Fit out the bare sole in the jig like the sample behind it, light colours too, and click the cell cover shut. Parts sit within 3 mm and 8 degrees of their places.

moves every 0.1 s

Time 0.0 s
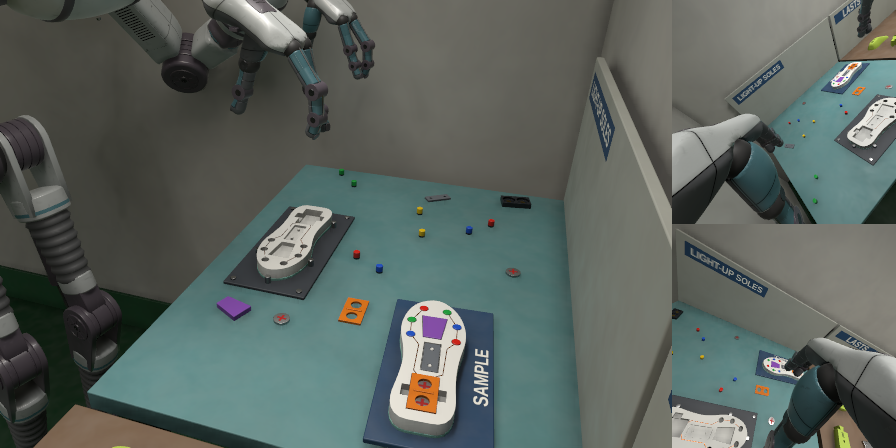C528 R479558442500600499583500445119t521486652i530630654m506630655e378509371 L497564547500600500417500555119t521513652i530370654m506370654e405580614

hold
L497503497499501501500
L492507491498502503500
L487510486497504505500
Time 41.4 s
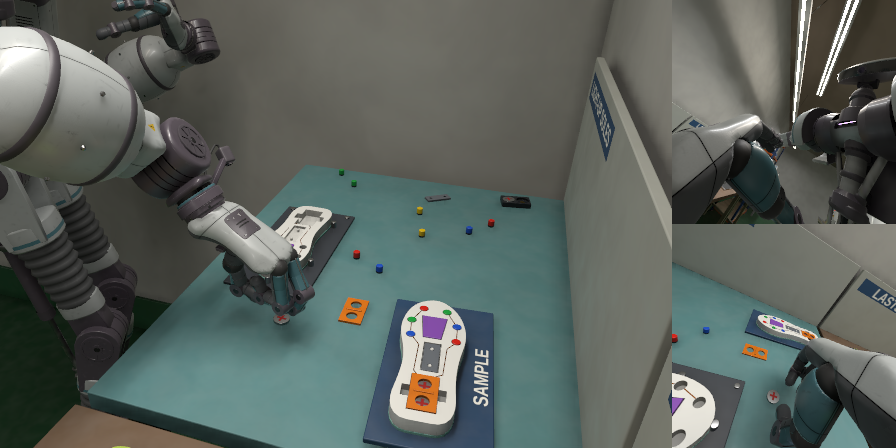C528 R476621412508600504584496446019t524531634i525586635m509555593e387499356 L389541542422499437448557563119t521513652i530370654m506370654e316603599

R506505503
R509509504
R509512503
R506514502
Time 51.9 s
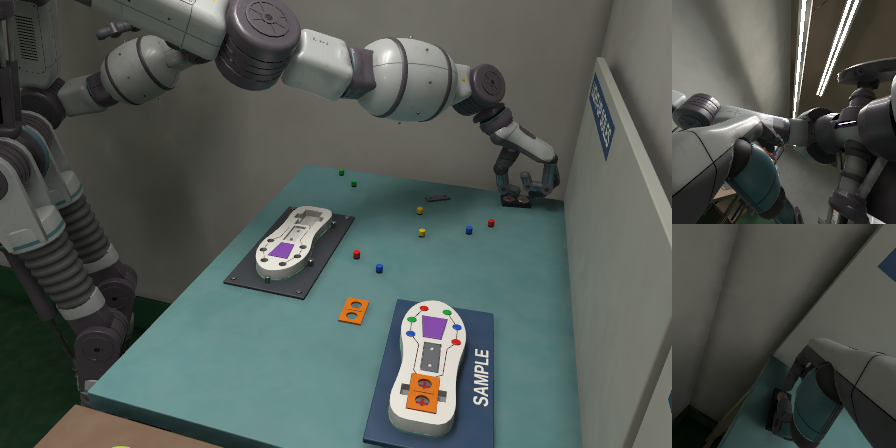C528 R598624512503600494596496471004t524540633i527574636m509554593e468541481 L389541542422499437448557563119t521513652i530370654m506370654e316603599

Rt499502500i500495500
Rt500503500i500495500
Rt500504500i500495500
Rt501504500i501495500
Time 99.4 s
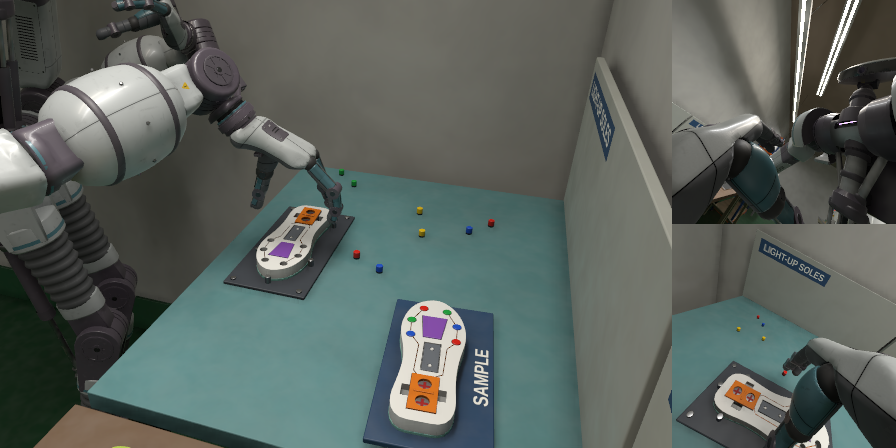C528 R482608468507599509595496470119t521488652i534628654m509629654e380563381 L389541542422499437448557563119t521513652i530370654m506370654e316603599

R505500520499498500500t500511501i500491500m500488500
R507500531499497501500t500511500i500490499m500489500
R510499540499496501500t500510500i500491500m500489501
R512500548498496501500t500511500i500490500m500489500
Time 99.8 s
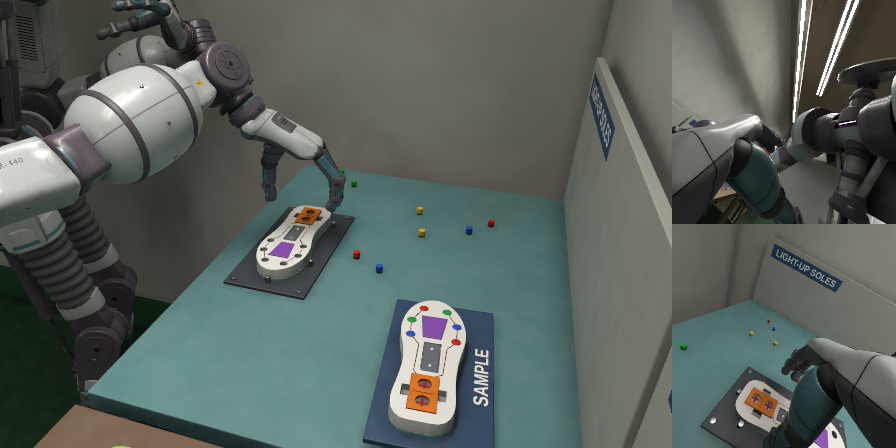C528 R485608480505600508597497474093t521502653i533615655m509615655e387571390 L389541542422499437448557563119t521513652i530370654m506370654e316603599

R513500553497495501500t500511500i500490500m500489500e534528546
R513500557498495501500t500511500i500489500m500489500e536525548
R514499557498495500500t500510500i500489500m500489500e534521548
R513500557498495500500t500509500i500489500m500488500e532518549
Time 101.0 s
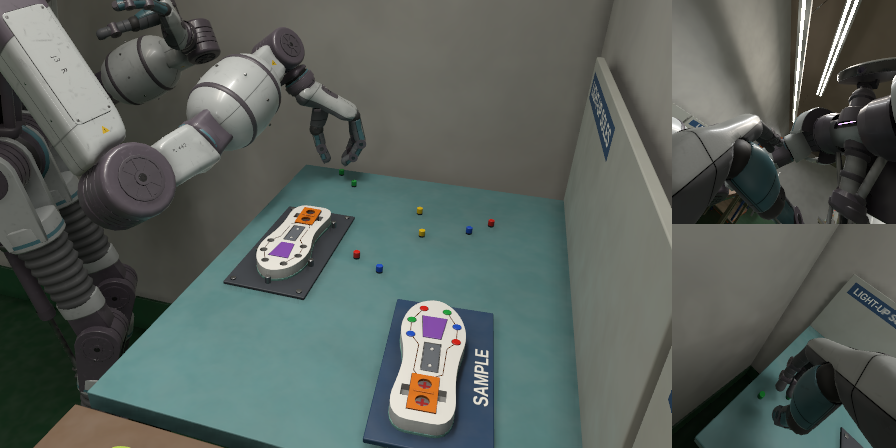C528 R501614543501600498600499494021t521537654i533578655m509579655e421588446 L389541542422499437448557563119t521513652i530370654m506370654e316603599

R502509513500498499500t500501500i500498500m500498500
R501505505i500499500m500499500
Rt500504500i500499500m500500499
Rt500501500m500499500
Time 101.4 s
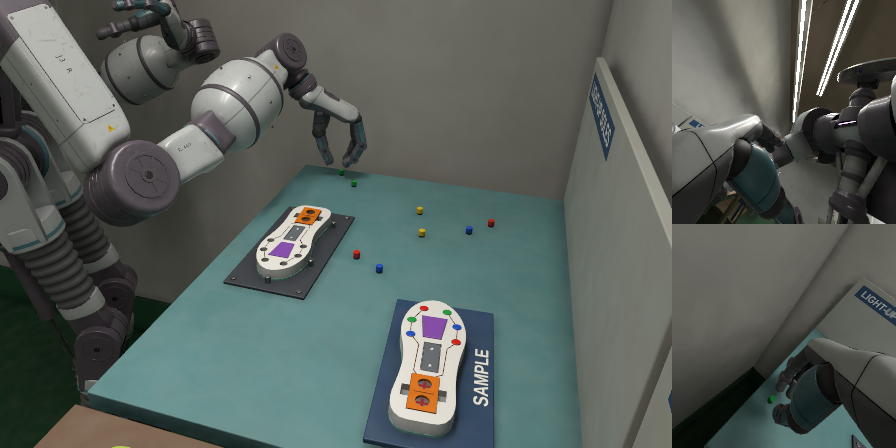C528 R501617546502600498600498496018t522538653i533577655m509577654e421589449 L389541542422499437448557563119t521513652i530370654m506370654e316603599

Rt500502500m500499500
R500501501m500500501
R502503503
R503506505
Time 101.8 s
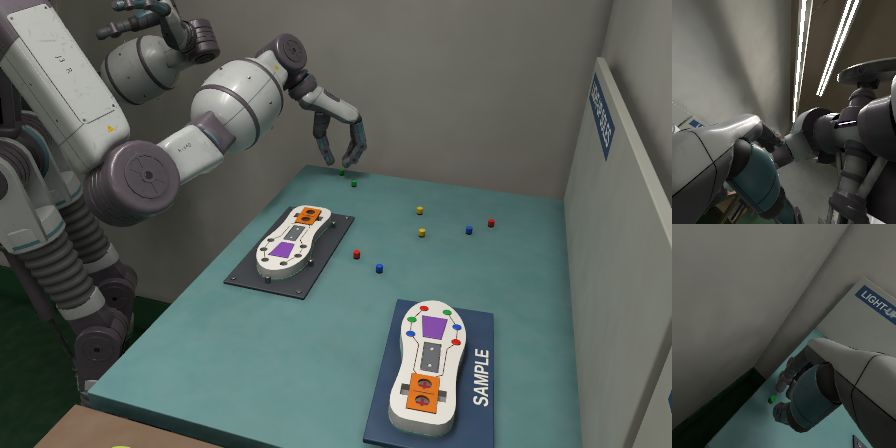C528 R502617547502600498600498496016t522540653i533576654m509576655e421589449 L389541542422499437448557563119t521513652i530370654m506370654e316603599

R503509505
R502511504
R501511502
R500509500t500503500i500498500m500497500
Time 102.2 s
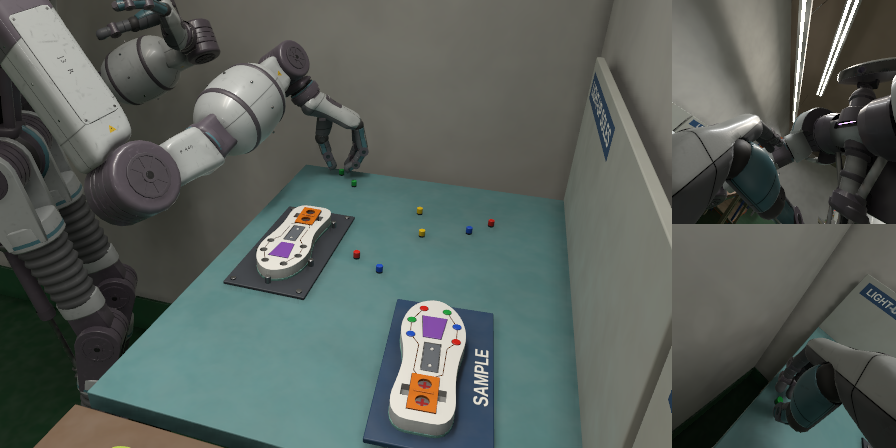C528 R503621549502600498600498496016t522540653i533576654m509576655e420590451 L389541542422499437448557563119t521513652i530370654m506370654e316603599

R500506500t500503499i500499500m500498499
R500504500t500501500
Rt500501500m500499500
Rt500504499i500499499m500498499
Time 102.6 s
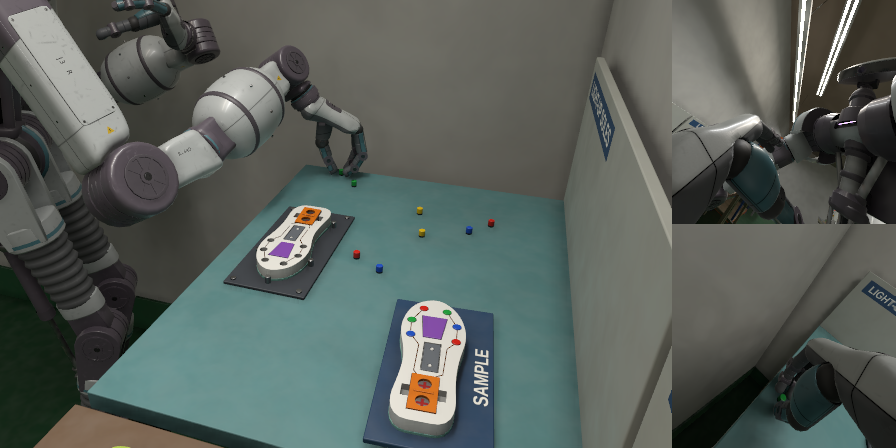C528 R502623549502600498600498496012t522542653i533575654m509574654e419590450 L389541542422499437448557563119t521513652i530370654m506370654e316603599

Rt499500500i500499500m500500501
Rt499503500i500497500m500497500
Rt500503501m500496501
Ri500496500m500495500
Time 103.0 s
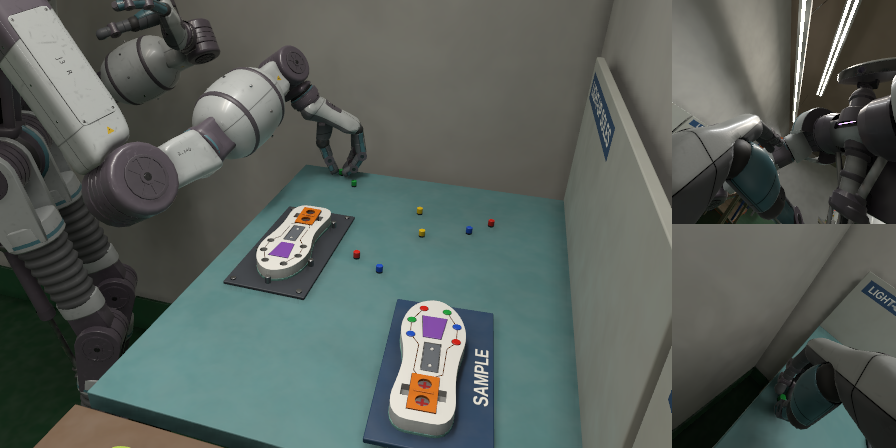C528 R502623548502600498600498496007t521545653i533572654m509571655e419590450 L389541542422499437448557563119t521513652i530370654m506370654e316603599

Rt500504500i500496500m500495500
Rt500501500m500494500
Rt500504499i500500499m500499499
Rt501506498i500500499m500500499
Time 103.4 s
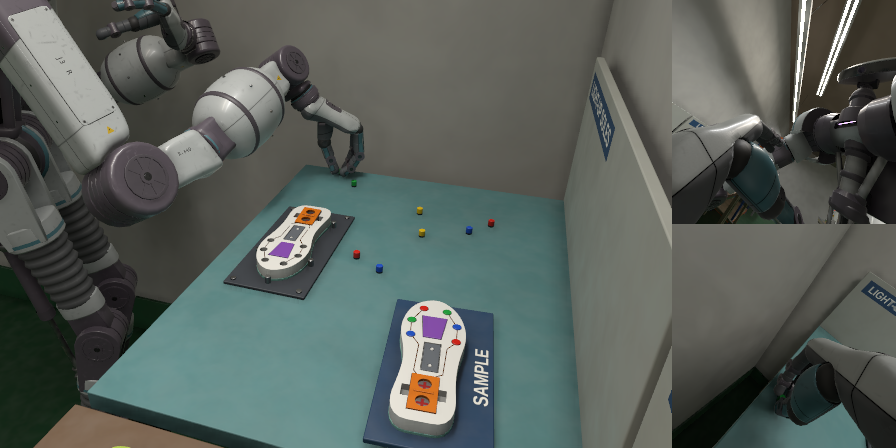C528 R502623548502600498600498496002t521546654i534570655m509566655e419590450 L389541542422499437448557563119t521513652i530370654m506370654e316603599

hold
Rt500506498i499496499m500498499
Rm500497499
Rt500504499
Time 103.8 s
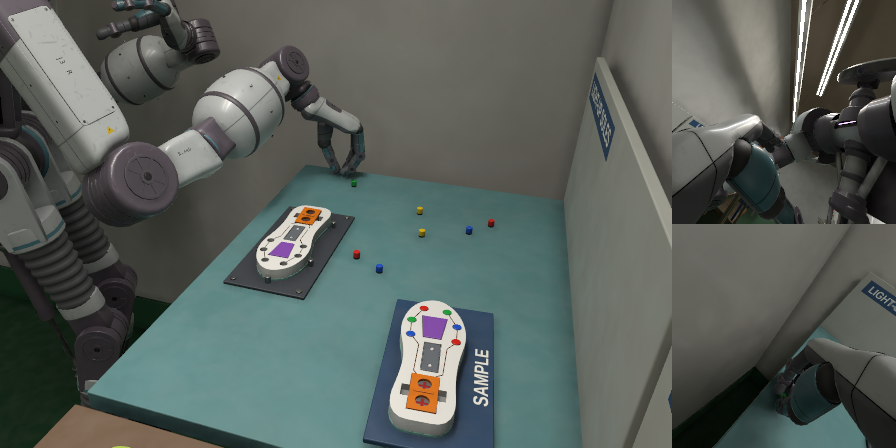C528 R502623548502600498600498496000t521549653i534571654m509567654e419590450 L389541542422499437447557563119t521513652i530370654m506370654e316603599

hold
R500499500
R500494500
R500486499500501501500
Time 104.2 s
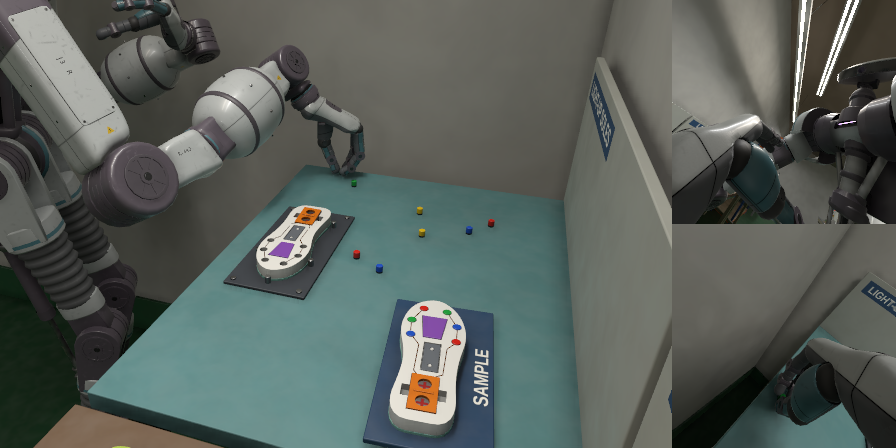C528 R502623548502600498600498496000t521548653i534571654m509567654e420590450 L389541542422499437447557563119t521513652i530370654m506370654e316603599

R499477496e508495498
R497471491500502500500e508494494
R494472481500502500500
R491476471500503500500
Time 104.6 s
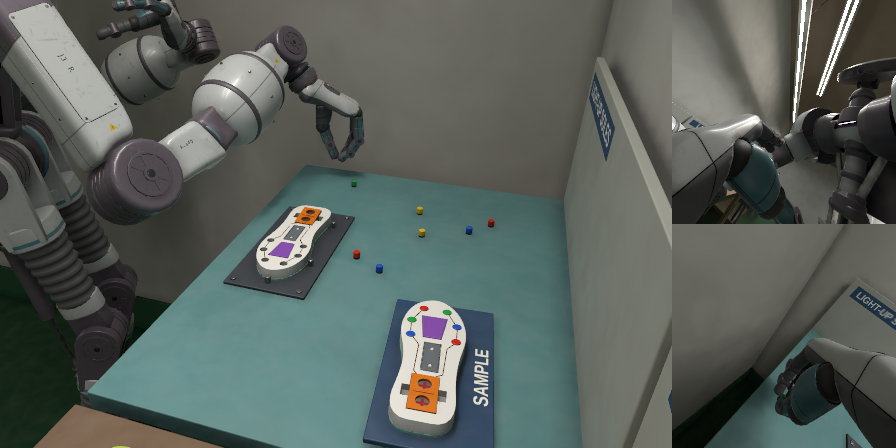C528 R502613546502600499600498494000t521548653i534571654m509567654e422588448 L389541542422499437447557563119t521513652i530370654m506370654e316603599

R488485460500503500500
R485493453500503501500e484497460
R484498449500503501500e480495455
R484500448499504500500e478493455
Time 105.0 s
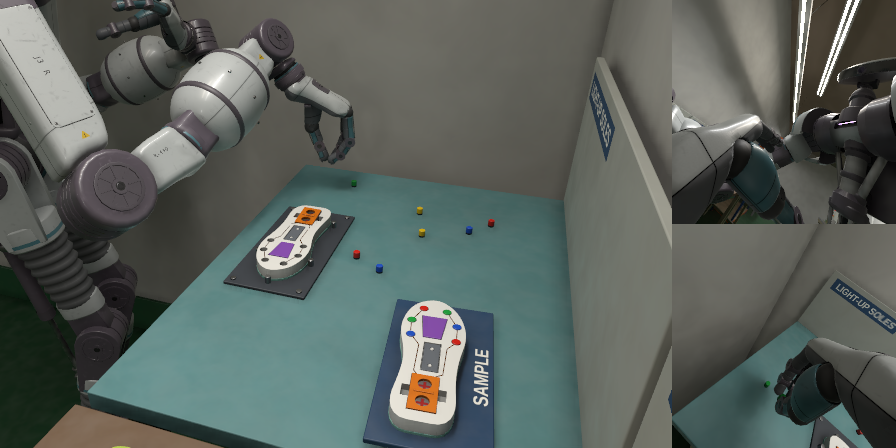C528 R495607526502600499599498490000t521548653i534571654m509567654e415587432 L389541542422499437447557563119t521513652i530370654m506370654e316603599

R485501448499504500500e476491455
R485501448500504501500t502505499e475489455
R484500448500504501500e474486454
R484500448499503500500
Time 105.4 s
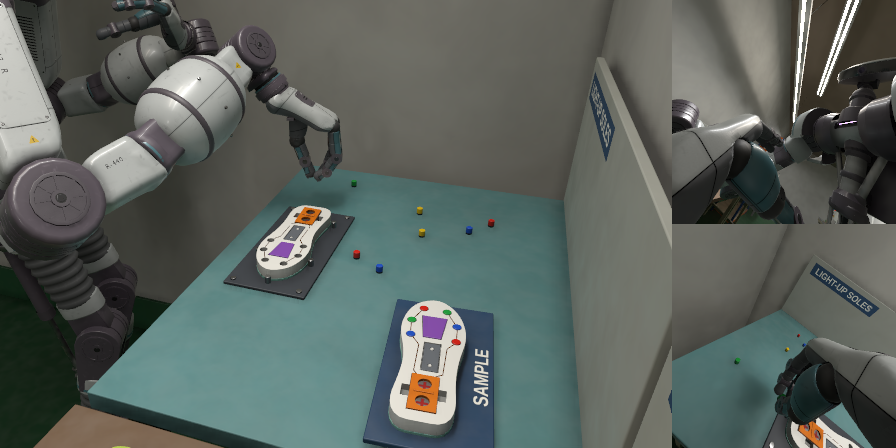C528 R489608505502600499599498484000t522548653i534571654m509567654e404583413 L389541542422499437447557563119t521513652i530370654m506370654e316603599

R484500448499503500500
R484501448500504501500
R484501448500504501500e472472454
R484500449500504500500e473467454
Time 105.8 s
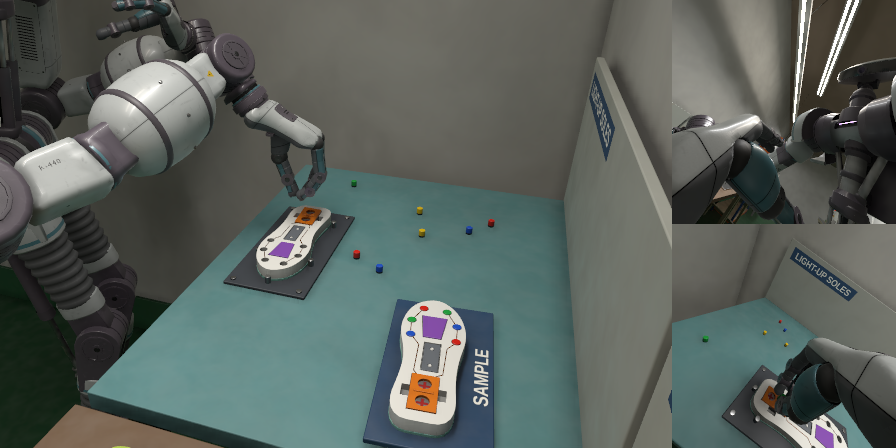C528 R482608483501600499598498479000t522548653i534571654m509567654e392573394 L389541542422499437447557563119t521513652i530370654m506370654e316603599

R484501448499503500500
R484502449499503500500
R485504450500504500500
R485507452500504501500e475454463
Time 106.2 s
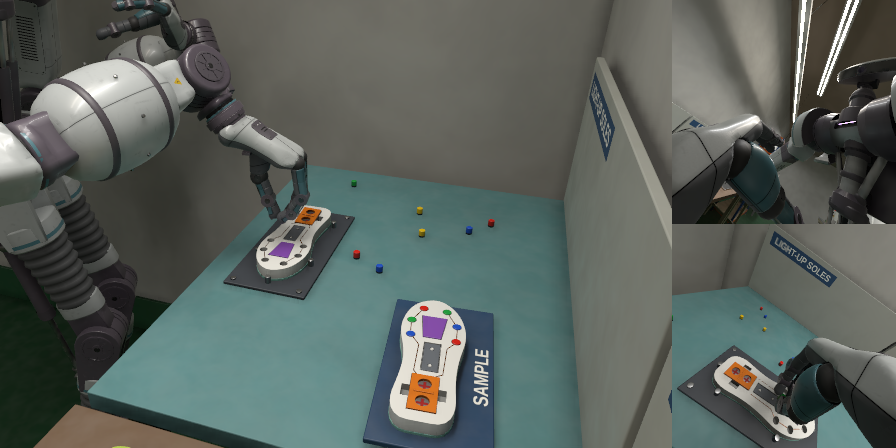C528 R475608462502600499597498474000t522548653i534571654m509567654e379557376 L389541542422499437447557563119t521513652i530370654m506370654e316603599

R487511459499503501500e480459470
R491513467499502500500e485466478
R493513476500502500500
R495510484
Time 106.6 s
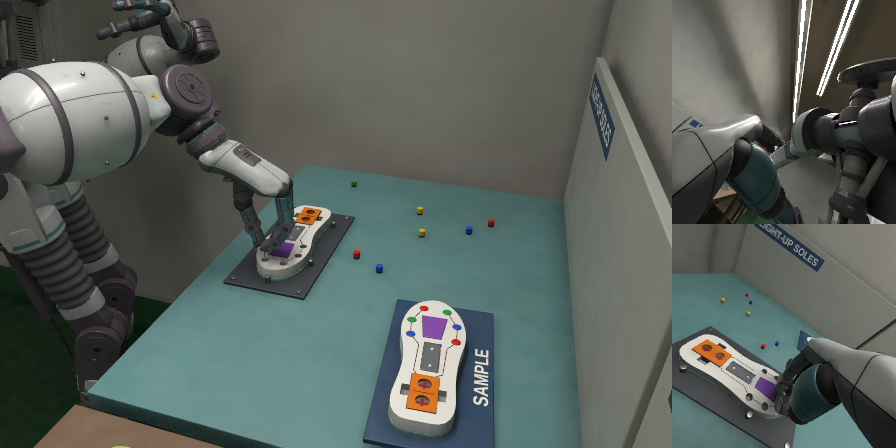C528 R471613448501600498596498471000t522548653i534571654m509567654e373542366 L389541542422499437447557563119t521513652i530370654m506370654e316603599

R497506492
hold
hold
Rm500499500
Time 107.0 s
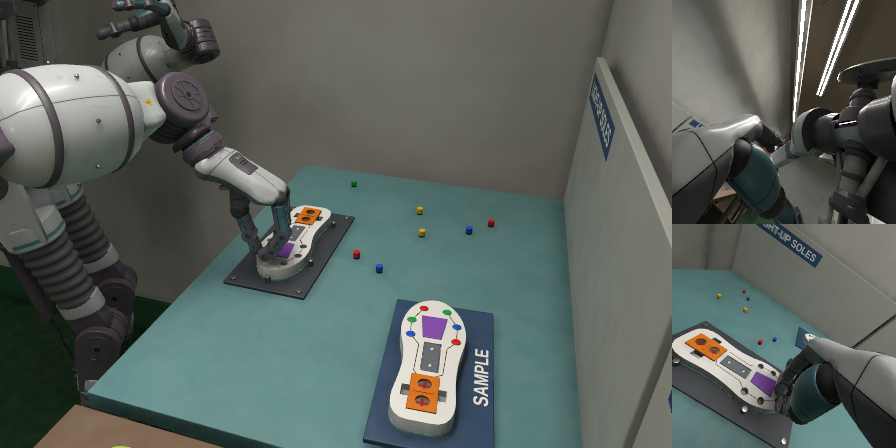C528 R470615446501600498596498471000t522548653i534571654m509567654e371540365 L389541542422499437447557563119t521513652i530370654m506370654e316603599

hold
R500502500
R500503499
R500503499
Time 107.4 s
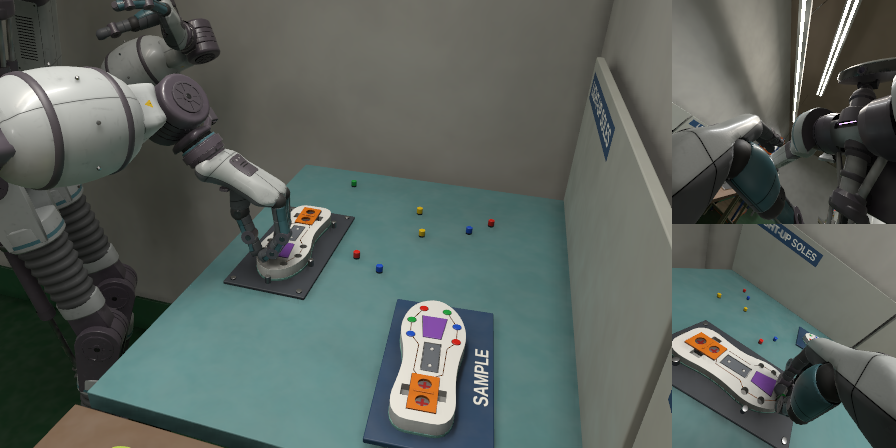C528 R470615445501600498596498471000t522548653i534571654m509567655e371541365 L389541542422499437448557563119t521513652i530370654m506370654e316603599

R500502500
R500503500
hold
R500502500
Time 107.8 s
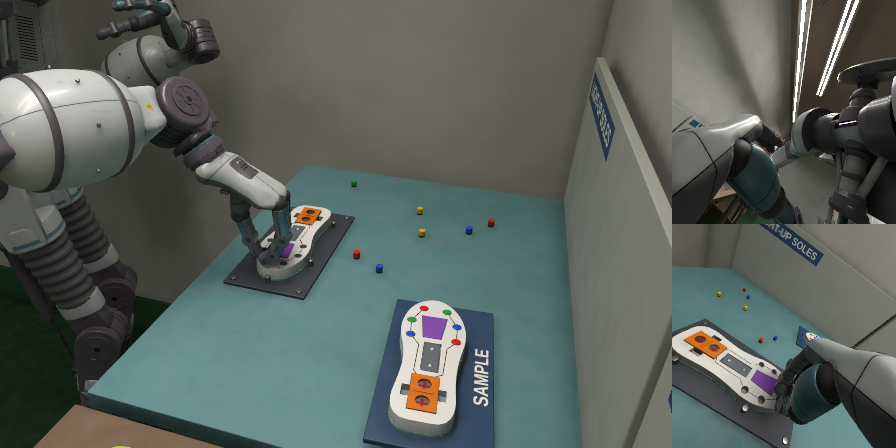C528 R470616445501600498596498471000t522548653i534571654m509567655e371541365 L389541542422499437447557563119t521513652i530370654m506370654e316603599

hold
hold
Rt501504499
Rt500502500i500499500m500499500
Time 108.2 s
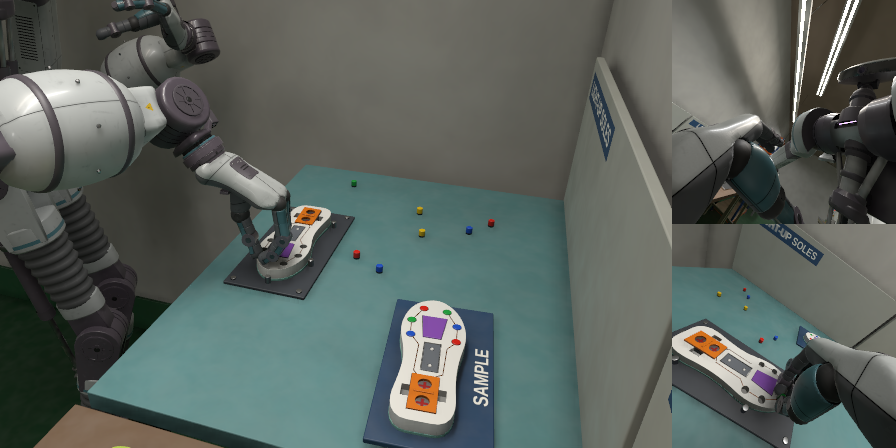C528 R470616445501600498596498471000t522548653i534571654m509567655e371541366 L389541542422499437448557563119t521513652i530370654m506370654e316603599

Rt500499500i500501500m500501500
hold
Rt500499500i500501500m500502500
Rt500499500i500501500
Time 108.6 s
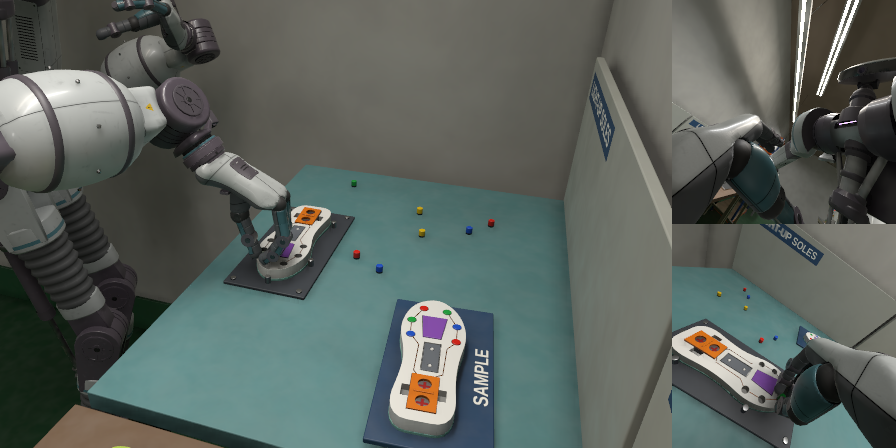C528 R470616445501600498596498471003t521547654i534572655m509568655e371541366 L389541542422499437447557563119t521513652i530370654m506370654e316603599

Rt500497500i500503500m500504500
Rt500493500i500507500m500509500
Ri500507500m500509500
Ri500504500m500505500
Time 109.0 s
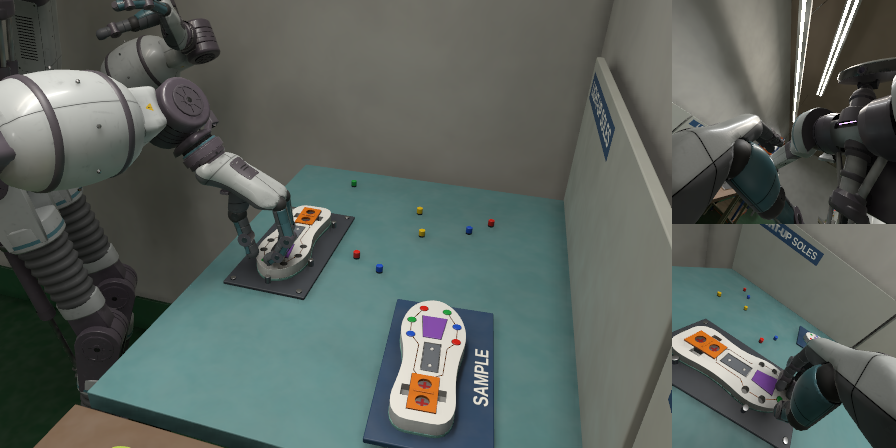C528 R470616445501600498596498471017t521541654i534579654m509577655e371541366 L389541542422499437448557563119t521513652i530370654m506370654e316603599

Ri500501500
Ri500498500
R500499500i500497500
R500493500
R502487500
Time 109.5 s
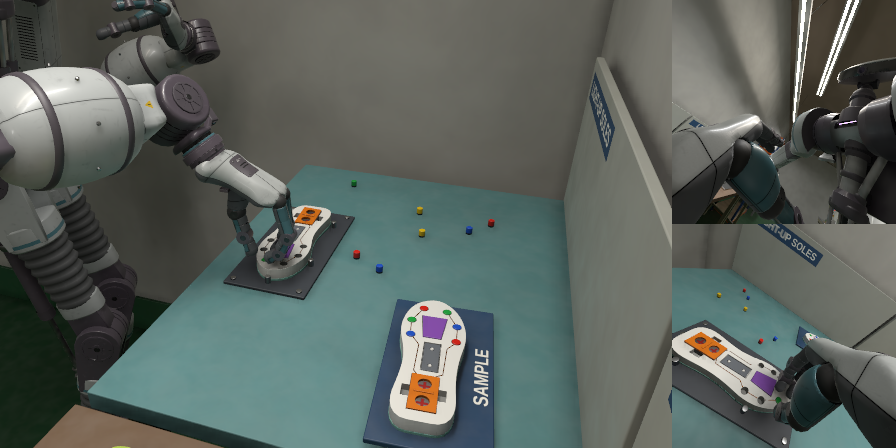C528 R470615446501600498596498471017t521540654i534577654m509577655e371541365 L389541542422499437447557563119t521513652i530370654m506370654e316603599

R510483500
R520482500
R532485500
R543491499
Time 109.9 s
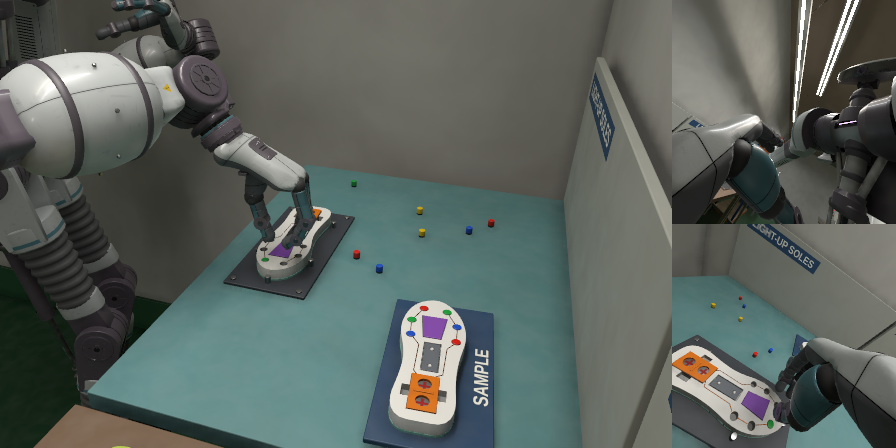C528 R479608445501600498596498470017t521540654i534577654m509577655e376541366 L389541542422499437448557563119t521513652i530370654m506370654e316603599

R551497499
R554502500e529526521
R553506500e529525522
R550511500e527523523
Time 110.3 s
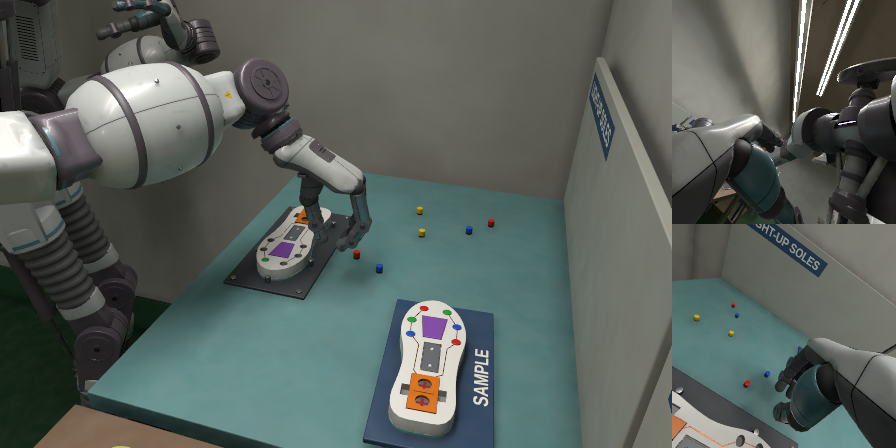C528 R501610445500600498596499470017t521540654i534577654m509577655e388552374 L389541542422499437448557563119t521513652i530370654m506370654e316603599

R543514500e522520521
R535514500
R523515499
R516511499
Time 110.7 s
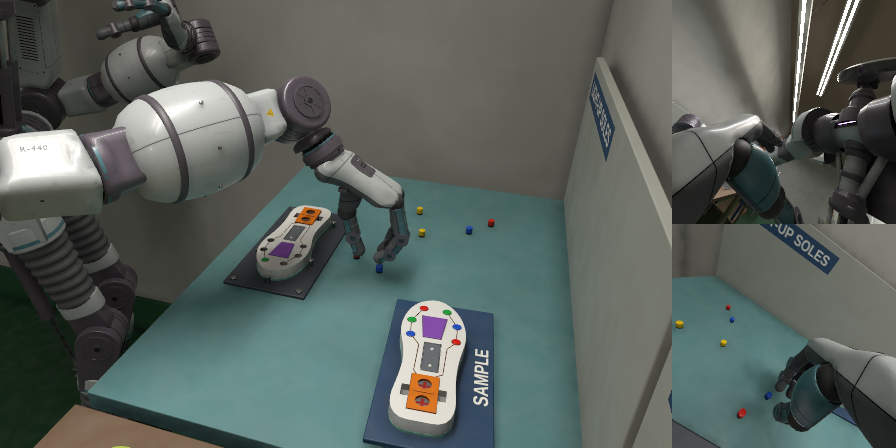C528 R515615445500600498596499471017t521540654i534577654m509577655e396559382 L389541542422499437448557563119t521513652i530370654m506370654e316603599

R508507500
hold
hold
hold
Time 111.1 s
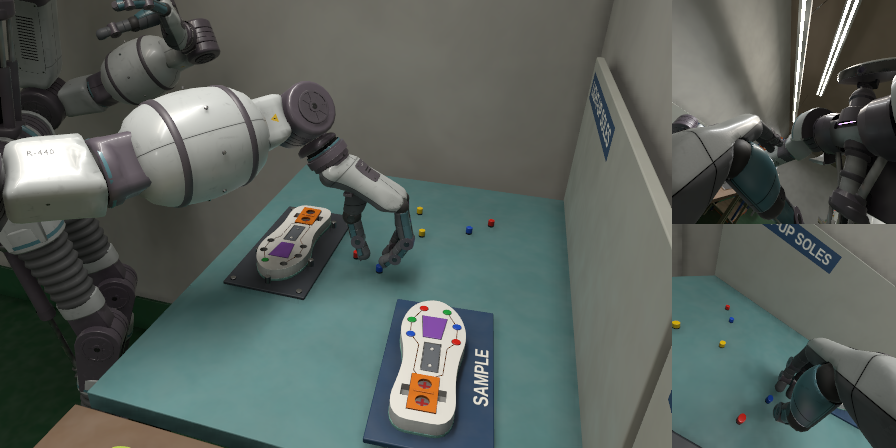C528 R516616445501600498596498471017t521540654i534577654m509577655e397560384 L389541542422499437448557563119t521513652i530370654m506370654e316603599

hold
R501502502
R503504505
R504507507
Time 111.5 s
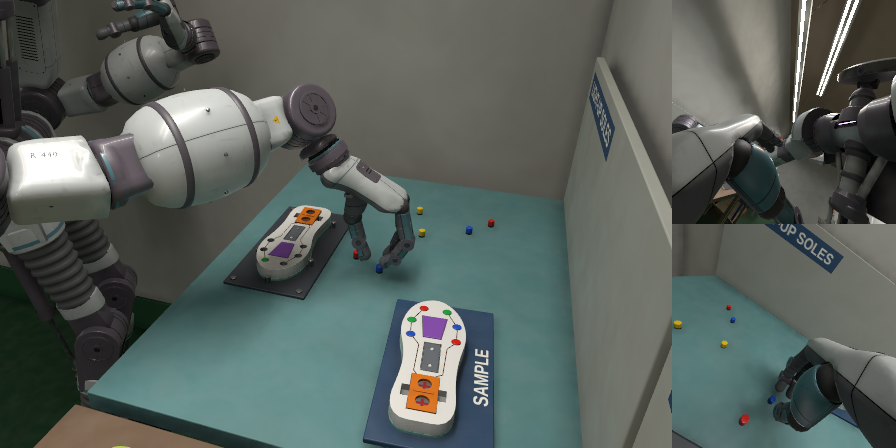C528 R516618446501600498596498471017t521540654i534577654m509577655e397561385 L389541542422499437448557563119t521513652i530370654m506370654e316603599

R505509507
R503511505
R501511502t500503500i500499500m500498500
R500508500t500502499i499500500m500499500
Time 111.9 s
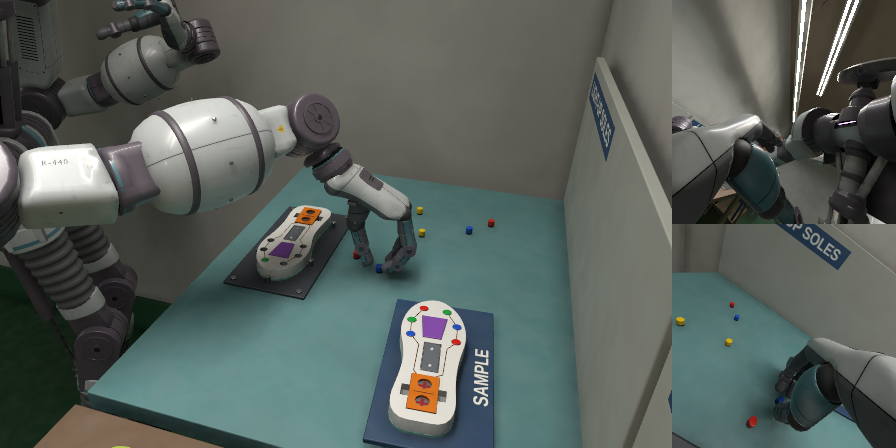C528 R517621448501600498596499471016t521540654i534576654m509576655e398564387 L389541542422499437447557563119t521513652i530370654m506370654e316603599

R500506499t500506498i499498499m500498499
Rt500501500i500499500m500499500
Ri501500500
Rt500502500i500499500m500498500
Rt500501500i500499500
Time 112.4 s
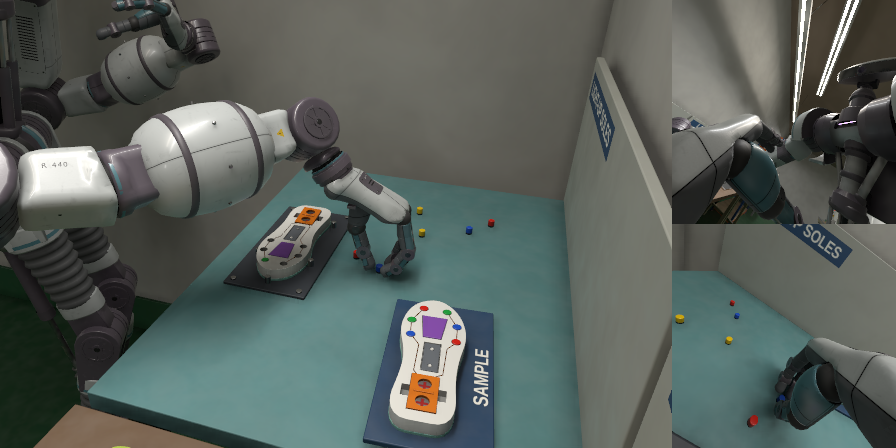C528 R518623448501600498596498471010t522544653i534575654m509574654e398564388 L389541542422499437448557563119t521513652i530370654m506370654e316603599

Rt500505500i500496500m500495500
hold
Rt500504500i500496500m500495500
Ri500496500m500495500
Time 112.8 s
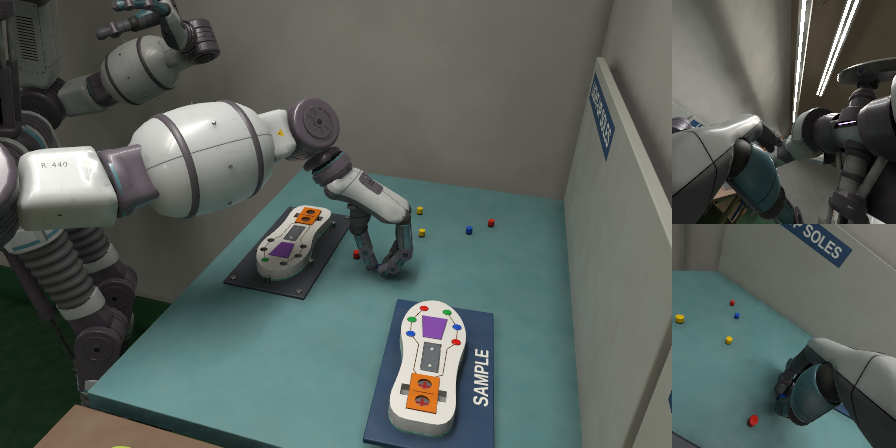C528 R517623448501600498596498471003t521547653i534572655m509569654e398564388 L389541542422499437448557563119t521513652i530370654m506370654e316603599

Rt500499500i500501500m500495500
Rt500503499i499499500m500500499
Rt501506498i499499499
Rt500505499m500502500
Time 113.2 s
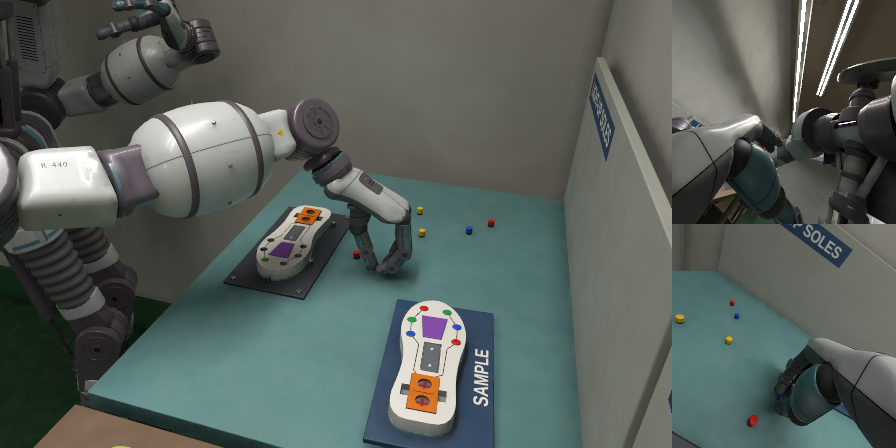C528 R517623447501600498596498471002t522548653i534572655m509568654e398564388 L389541542422499437447557563119t521513652i530370654m506370654e316603599

Ri500497499m500499500
hold
hold
hold
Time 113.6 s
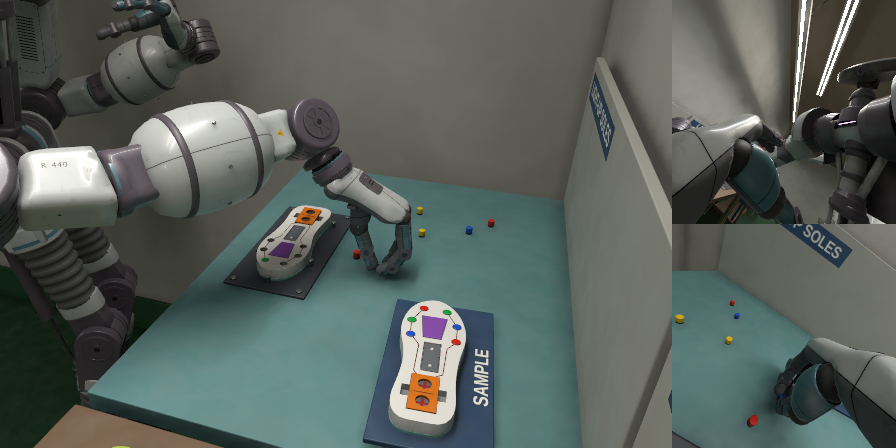C528 R517623447501600498596498471001t521548653i534571655m509568654e398564388 L389541542422499437448557563119t521513652i530370654m506370654e316603599

R500493501
R499485501
R496476500
R491472501t501504499
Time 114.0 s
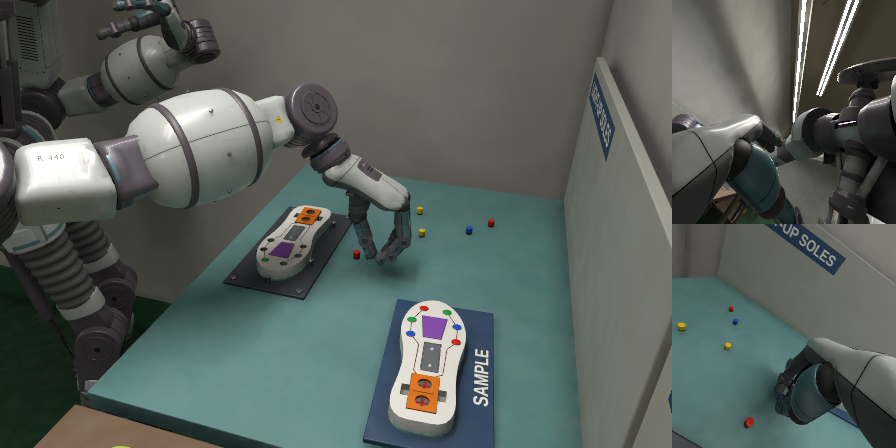C528 R516616448501600498596498470001t521548653i534571655m509568654e398563386 L389541542422499437447557563119t521513652i530370654m506370654e316603599

R481473502e495486486
R472478504i499497499e490485484
R461486504t501505498e482486482
R453493505e476486482
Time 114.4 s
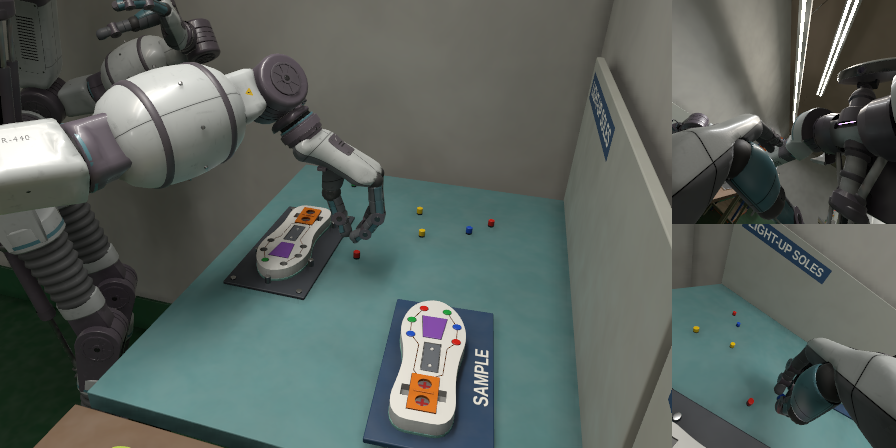C528 R504608449502600498596498470001t521549653i534572655m509568654e393557380 L389541542422499437447557563119t521513652i530370654m506370654e316603599

R448499506t501504499e473486482
R447501506e473486483
R448506506e474487485
R451509506e476488487
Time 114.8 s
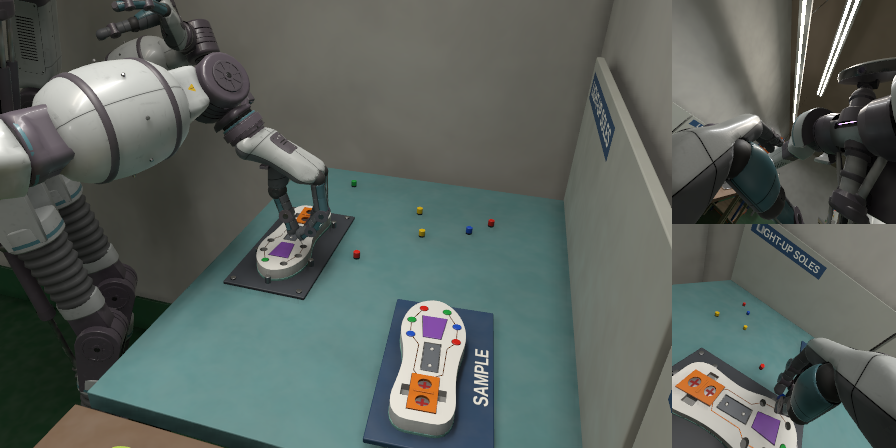C528 R482609452502600498596498471001t521548653i534572655m509568654e382551373 L389541542422499437447557563119t521513652i530370654m506370654e316603599

R459510505e479492492
R466514504e481496494
R477512503e488498497
R485510502e492500499
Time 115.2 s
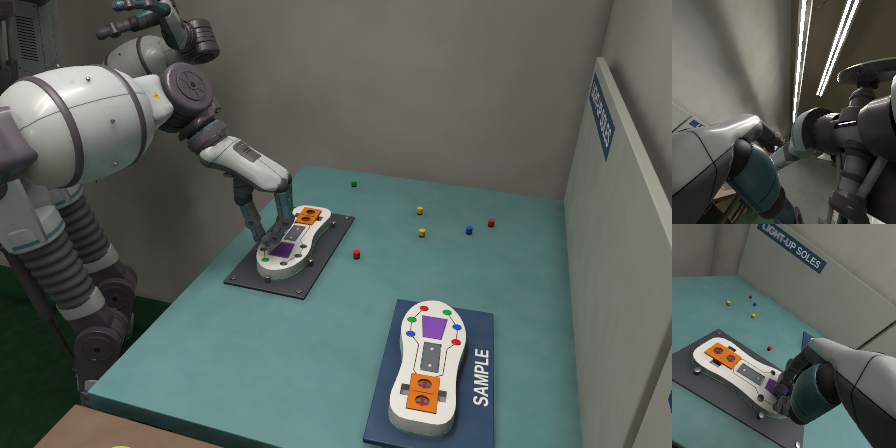C528 R470613454502600498596498471001t521548653i534572655m509568654e374549370 L389541542422499437447557563119t521513652i530370654m506370654e316603599

R493506501e496500500
Re499500500
hold
hold
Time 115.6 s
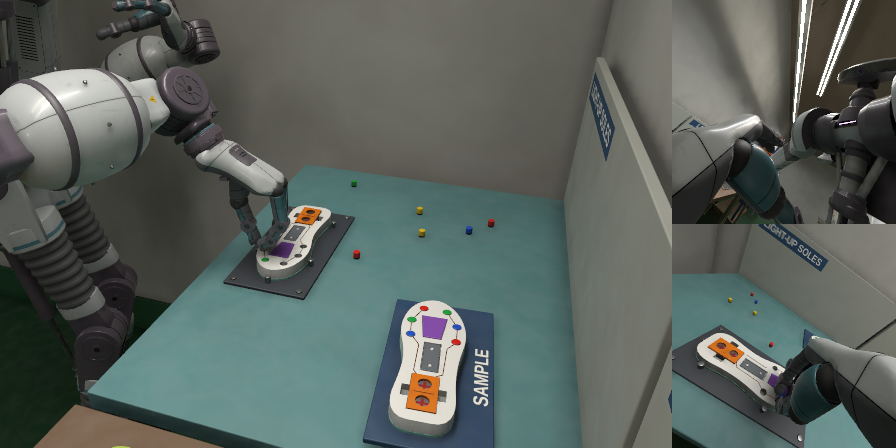C528 R468615454501600498596498471001t521548653i534572655m509568654e373549370 L389541542422499437447557563119t521513652i530370654m506370654e316603599

R500501500
R500503499
R499504500
R500502500
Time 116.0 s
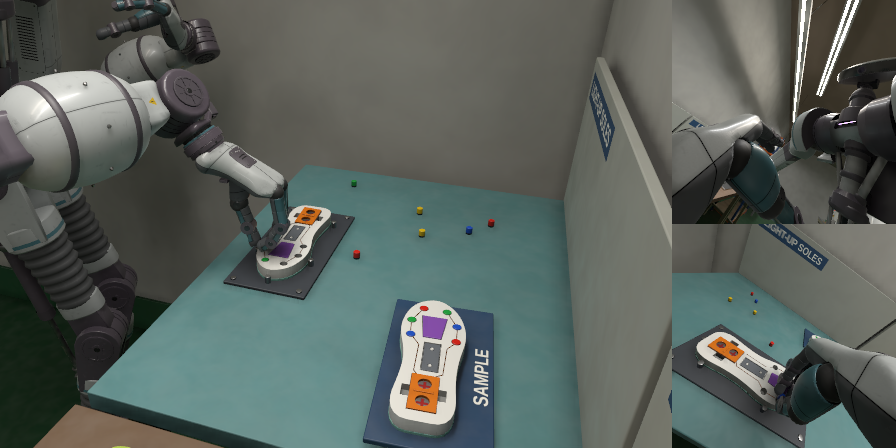C528 R468616454501600498596498471001t521548653i534572655m509568654e373549370 L389541542422499437448557563119t521513652i530370654m506370654e316603599

R500502500
R500502500
R500502500
hold
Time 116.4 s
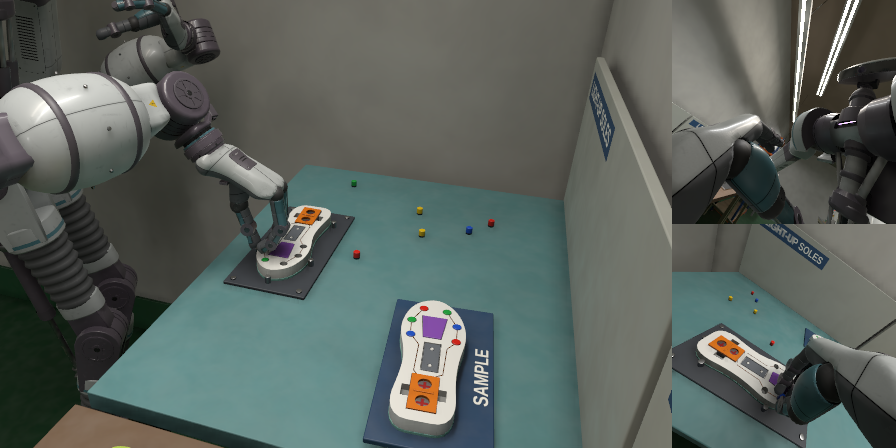C528 R468616454501600498596498471001t521548653i534572655m509568654e372550370 L389541542422499437448557563119t521513652i530370654m506370654e316603599

hold
hold
Rt501502500i500498500
Rt501500500i500499500m500499500
Rt500499500i500501500m500501500
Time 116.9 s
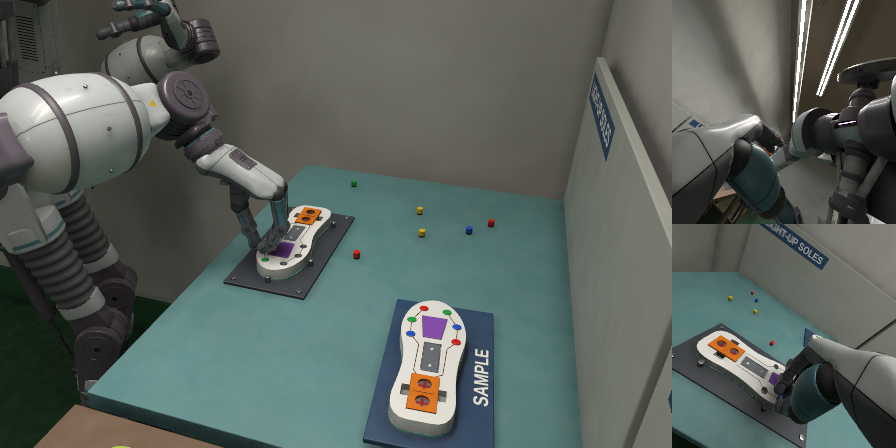C528 R468616454501600498596498471002t522548654i534572655m509567654e372550370 L389541542422499437448557563119t521513652i530370654m506370654e316603599

hold
Rt500499500i500502500m500502500
Rt500499500m500502500
Rt500495500i500505500m500506500
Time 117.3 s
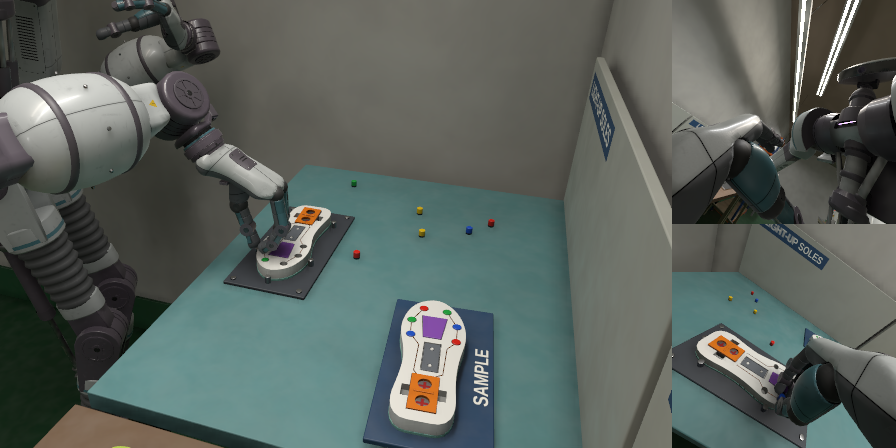C528 R468616454501600498596498471005t521547654i534574655m509569654e372549370 L389541542422499437448557563119t521513652i530370654m506370654e316603599

Rt500493500i500506500m500508500
Ri500504500m500506500
Ri500501500
Ri500499500
hold
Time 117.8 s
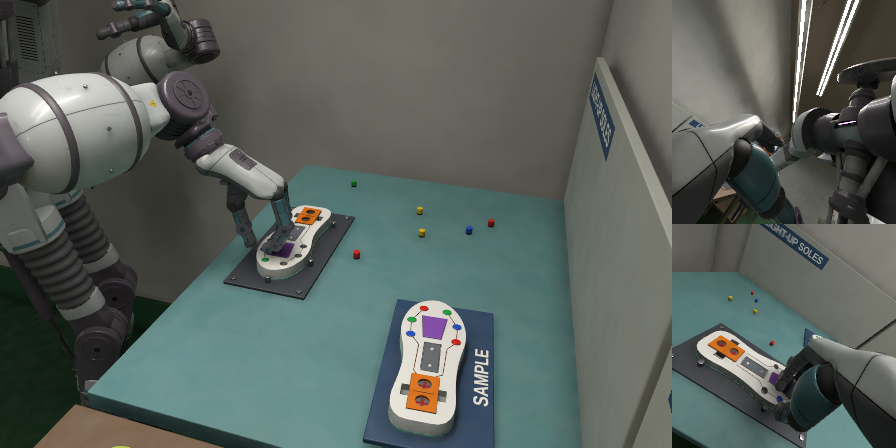C528 R468616454501600498596498471017t521540654i534578655m509576654e372549370 L389541542422499437447557563119t521513652i530370654m506370654e316603599

R500496500i500498500
R501489500
R507483502
R516481506
